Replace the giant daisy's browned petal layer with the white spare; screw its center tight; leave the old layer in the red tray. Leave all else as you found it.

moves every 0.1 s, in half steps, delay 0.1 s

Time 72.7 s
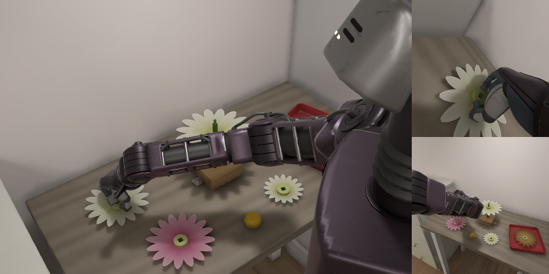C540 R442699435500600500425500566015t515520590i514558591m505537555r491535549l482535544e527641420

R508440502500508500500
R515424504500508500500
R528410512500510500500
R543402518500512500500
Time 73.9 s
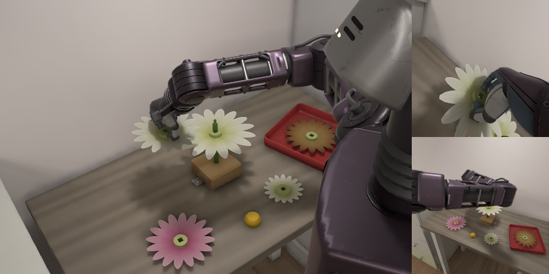C540 R478659452499600500443500582015t514520591i514558591m505537555r491535549l482535544e562608438

R590494541501508498500
R577498535501506498500
R555502524498504499500
R533504516498504499500
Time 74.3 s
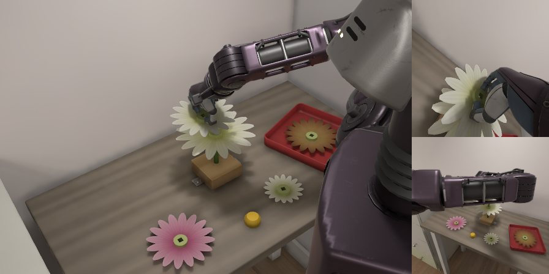C540 R496658460500600500447499585015t514520591i514558591m505537555r491535549l482535544e575595437

R515504506
hold
hold
R499498498
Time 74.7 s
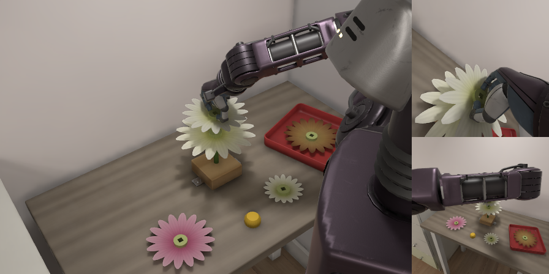C540 R499659462500600500448500586015t514520591i514558591m505537555r491535549l482535544e576594436

hold
hold
R496500499
hold
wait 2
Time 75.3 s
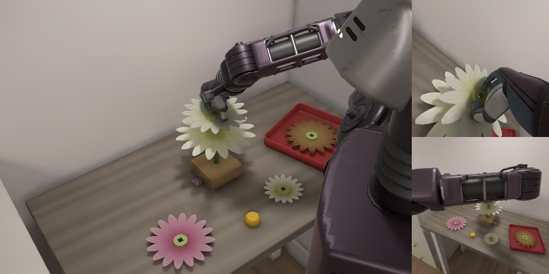C540 R499659462500600500448500586015t514520591i514558591m505537555r491535549l482535544e576594436

hold
R501502496502498501500
R501506496502496501500
R499508496
R499510498
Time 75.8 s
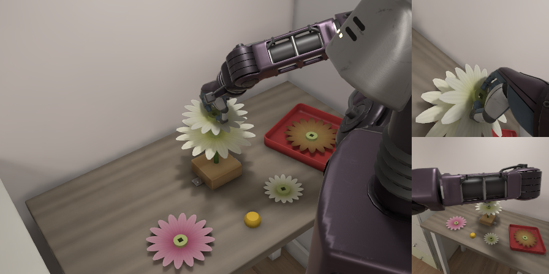C540 R499660462500600500447500585015t514520591i514558591m505537555r491535549l482535544e576594436

R499510498
R501510498
R501510498
R499510498
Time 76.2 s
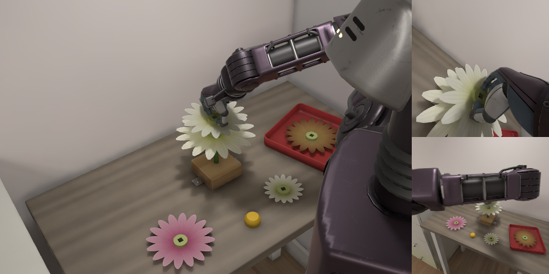C540 R499662462500600500447500585015t514520591i514558591m505537555r491535549l482535544e575595437

R498510499
R498508499
R499508498
R499510498
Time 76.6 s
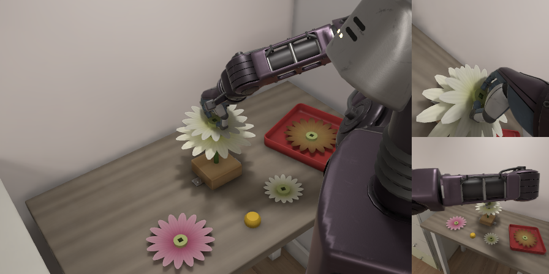C540 R499664462500600500447500585015t514520591i514558591m505537555r491535549l482535544e575596437

R501510498
R501510498
R501510498
R499510498
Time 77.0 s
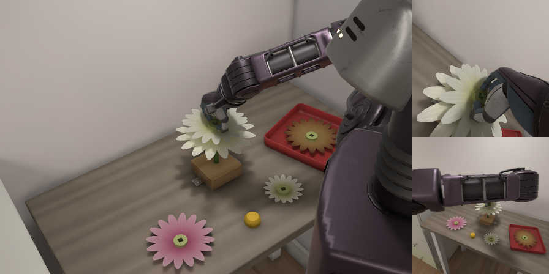C540 R499667462500600500447500585015t514520591i514558591m505537555r491535549l482535544e574597437

R499510498
R499510498
R499510498
R499500498
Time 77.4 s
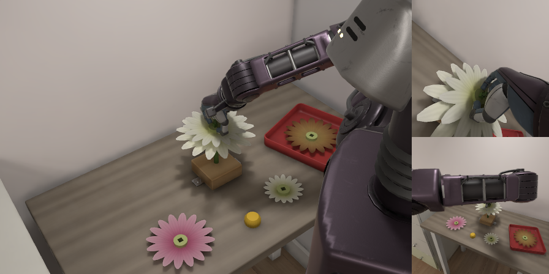C540 R499668462500600501447499585015t514520591i514558591m505537554r491535549l482535544e574598437

hold
hold
hold
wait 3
R499498498
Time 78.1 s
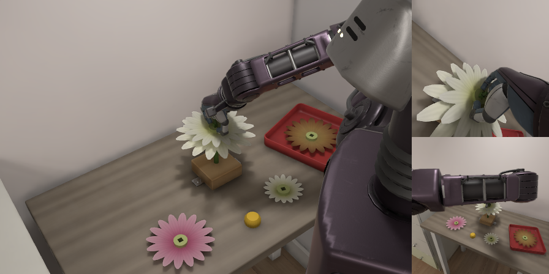C540 R499668462500600500447500585015t514520591i514558591m505537555r491535549l482535544e574598437

R499496498498500499500
R499500498i500497500
R498504499t499502499l500499501
R498508499501500498500m500500501r500500501
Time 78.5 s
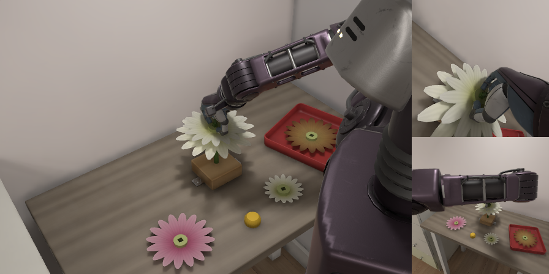C540 R499668462500600499447500585015t513520591i514558592m505537554r491535549l482535544e574598437

R499512498t500502499i501497499
R498500499500500500500i501496499
R499498498
hold
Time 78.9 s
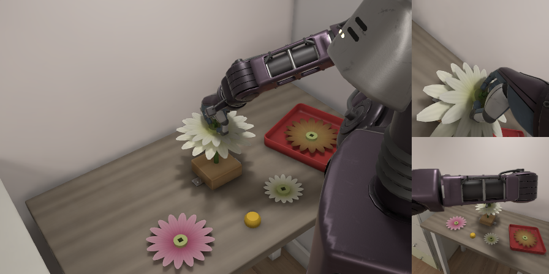C540 R499668462500600499447501585015t514520591i515558592m505537555r491535550l482534545e574598437

Rr500500499
hold
hold
Rt500503498
Rm501500500l501501499
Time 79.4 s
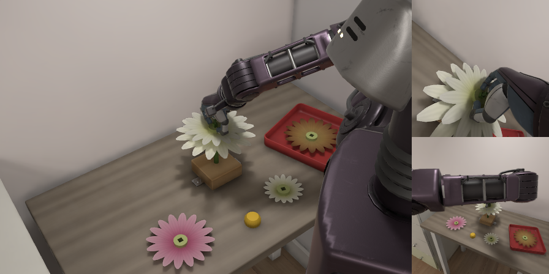C540 R499668462500600499447500585015t514520591i515558592m505537555r491535549l482534545e574598437

R499498498
R499500498501502498500
R499504498t500502499
R499508498t500501499i500497499l500500501
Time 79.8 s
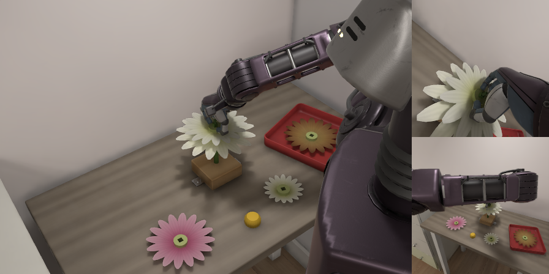C540 R499668462500600499448501585015t514520590i515558592m506537555r491535549l482535544e574598437

R499512498t500502499r500500501
Ri500496499
R499498498
Rr500500499l500500499
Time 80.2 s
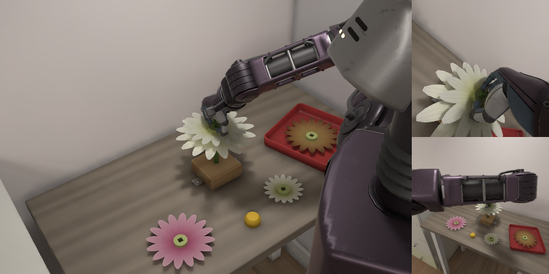C540 R499668462500600499448501585015t514520591i514558592m506537554r491535550l482535545e574598437

Ri501496498
hold
hold
hold
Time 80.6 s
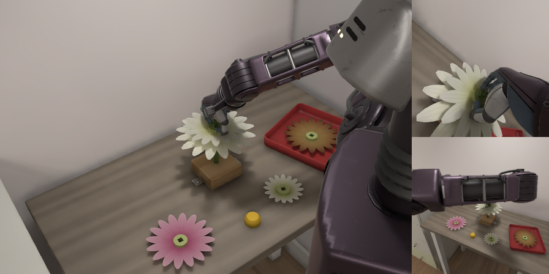C540 R499668462500600499448501585015t514520591i515558592m506537555r492535549l482535544e574598437

Ri500498499
R499498498t500501500i500499500
R499490498t500498500i500502500
R499482498t500495500i500504500
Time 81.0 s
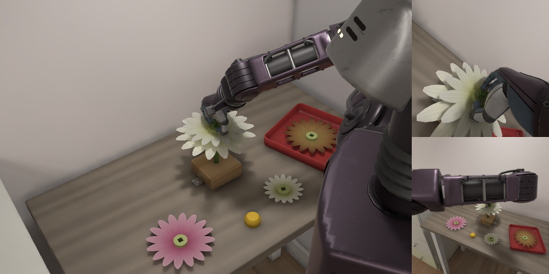C540 R499667462500600499448501585016t514520591i514559592m506537555r492535549l482535544e574598437

R499466498500498500500
R501450498500492500500i499503500m500500503r500499502l500500501
R506438495500480500500t499500500m499500505r500499504
R515436492500468500500m499500505l501498503
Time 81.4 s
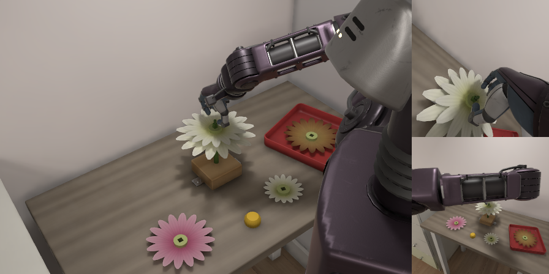C540 R499658461501600499442501581022t514515591i514563592m506537558r492534551l481535545e577592436

R540446478500462500500m500500504r500500503l500499503
R564458466500460500500
R583478457500462500500r500500502l500500501
R592498454500462500500r500500502l501500501
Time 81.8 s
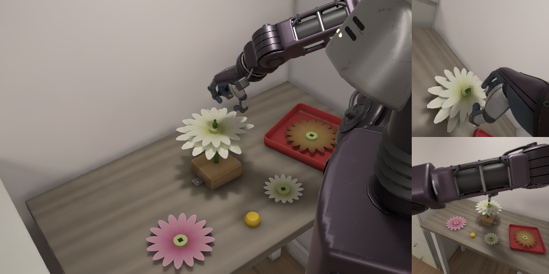C540 R511649456501600500422500562021t513516591i514563592m506537562r492534554l481533548e588575428

R592520454500460500500l501500501
R588538455498460499500l500500501
R578558460498460499500l500500501
R566572467500462500500
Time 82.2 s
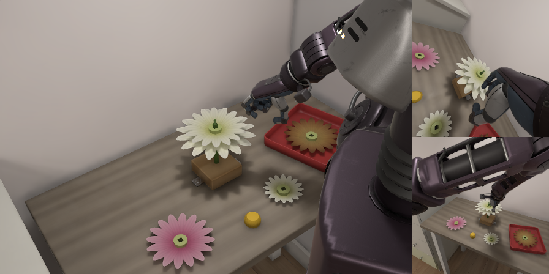C540 R530656447500600500407500537021t513516591i514563592m506537562r492534555l482533549e593564421

R550590473500460500500
R532598482498460499500
R515606490499460498500
R502604494501462498500
